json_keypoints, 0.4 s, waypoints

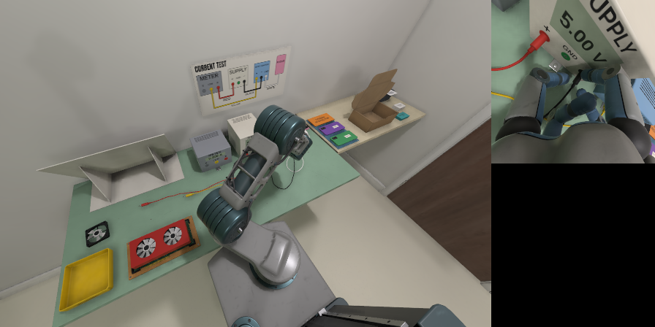R 526 -254 52, 65 -3 -76, -4 -100 0, 26, tips 0 -23 157, 32 0 157, 0 22 157, 24 0 99. Base. Head -28 51. Camera 7 128 736, 55 -29 -78, -46 -89 0
{"arm": {"points": [447.5, -250.8, 143.0, 526.9, -231.0, 52.3, 525.2, -276.8, 52.4], "thumb": [0.0, -22.6, 157.3], "index": [32.3, 0.0, 157.4], "middle": [0.0, 22.3, 157.4], "ring": [23.9, 0.0, 98.9]}, "base": [0.0, 0.0, 0.000], "head": [-0.482, 0.897]}

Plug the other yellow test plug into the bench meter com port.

{"arm": {"points": [419.1, -248.4, 180.1, 499.2, -206.0, 89.3, 496.0, -296.6, 89.4], "thumb": [0.0, -44.6, 157.3], "index": [45.2, 0.0, 157.4], "middle": [0.0, 45.2, 157.5], "ring": [-41.7, 0.0, 156.6]}, "base": [0.1, 0.0, 0.000], "head": [-0.480, 0.897]}
